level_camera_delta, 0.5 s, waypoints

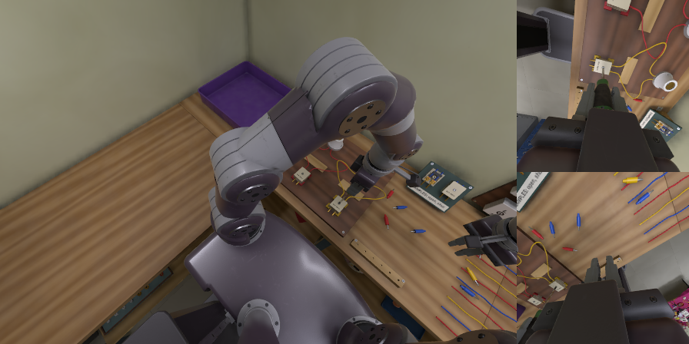R 523 577 93, 0 100 0, 31 0 -95, 14. L 291 578 266, 0 100 0, 67 0 74, 31. Base. Camera 749, 0 88 48, 100 0 0

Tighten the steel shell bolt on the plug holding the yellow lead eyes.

R500500500 L498503499500623500490 B500500500
